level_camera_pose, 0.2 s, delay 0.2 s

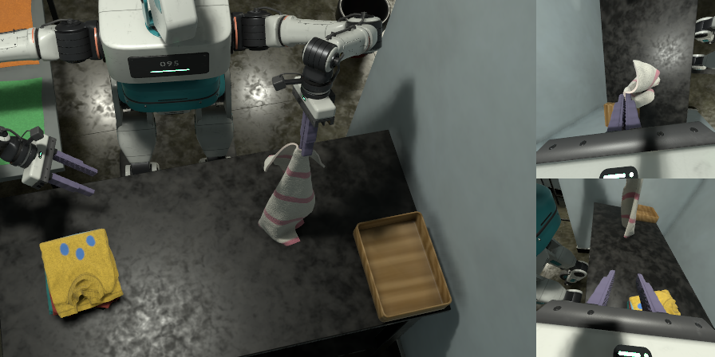R -335 1648 754, 77 63 -8, -1 -12 -99, 50. L 195 1428 754, -1 93 -37, -32 34 88, 3. Base. Camera 1882, 7 90 43, 100 -7 0
R416912438577563492499488401050 L549857439499593463468534588003 B500500500

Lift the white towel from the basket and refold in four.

R423910438583555493498490401053 L535861440494593464474533591001
